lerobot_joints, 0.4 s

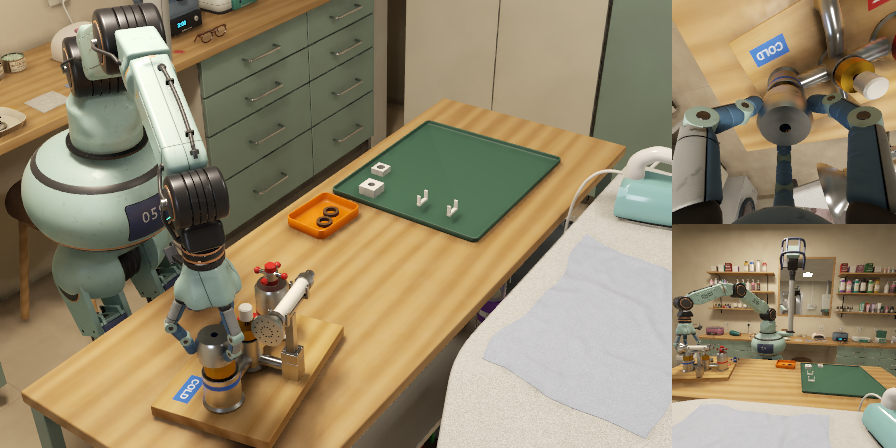R joints 30 54 56 2 65 -79, 573 -328 140, 0 0 -100, 67 75 0, 52, tips 0 -33 146, 31 18 146, -29 17 146. Torso joints 317. Base. Camera 1333 -1034 996, -50 67 -54, 81 59 -2
{"j1.pos": 29.7, "j2.pos": 54.3, "j3.pos": 56.5, "j4.pos": 2.5, "j5.pos": 65.5, "j6.pos": -78.8, "grip.pos": 37, "thumb_x.pos": 0.0, "thumb_y.pos": -33.2, "thumb_z.pos": 146.2, "index_x.pos": 30.8, "index_y.pos": 17.7, "index_z.pos": 146.0, "middle_x.pos": -28.8, "middle_y.pos": 16.7, "middle_z.pos": 146.0, "t1.pos": 317.0, "forward.pos": 0.0, "left.pos": 0.0, "turn_left.pos": 0.0}

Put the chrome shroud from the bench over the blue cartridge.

{"j1.pos": 29.5, "j2.pos": 55.1, "j3.pos": 55.5, "j4.pos": 2.4, "j5.pos": 65.6, "j6.pos": -78.7, "grip.pos": 26, "thumb_x.pos": 0.0, "thumb_y.pos": -22.0, "thumb_z.pos": 142.8, "index_x.pos": 16.8, "index_y.pos": 10.5, "index_z.pos": 141.9, "middle_x.pos": -16.1, "middle_y.pos": 9.4, "middle_z.pos": 141.7, "t1.pos": 317.0, "forward.pos": 0.0, "left.pos": -0.1, "turn_left.pos": 0.0}
